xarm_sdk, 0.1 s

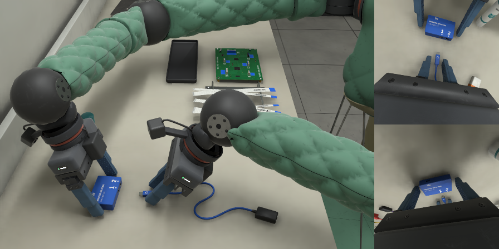R 917 -188 16, -24 26 -94, -75 -66 1, 88. L 851 -122 16, 39 -44 -81, -75 -66 0, 28. Camera 1176 315 560, -55 -59 -59, -73 68 0
right.set_servo_cartesian([917.3, -188.2, 16.3, 179.3, 20.6, -49.2])
right.set_gripper_position(680)
left.set_servo_cartesian([850.9, -122.3, 15.9, 180.0, -36.1, -48.7])
left.set_gripper_position(213)

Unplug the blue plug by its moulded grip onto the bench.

right.set_servo_cartesian([917.9, -188.4, 26.2, 179.2, 20.5, -49.2])
left.set_servo_cartesian([847.0, -116.9, 25.0, 180.0, -36.2, -48.7])
